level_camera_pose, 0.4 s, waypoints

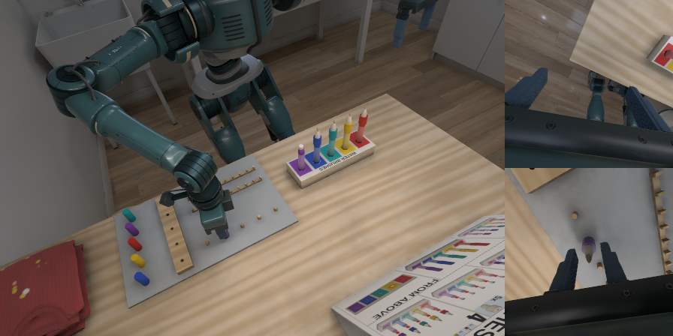R -159 587 332, 0 100 1, -25 -1 97, 33. L 373 396 767, 0 100 0, -78 0 -62, 110. Base. Camera 640, -11 75 65, 99 14 0
R460647333500600501475499597033 L593599442500600500422500438110 B500500500

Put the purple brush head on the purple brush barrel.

R460654333500600500475499597028
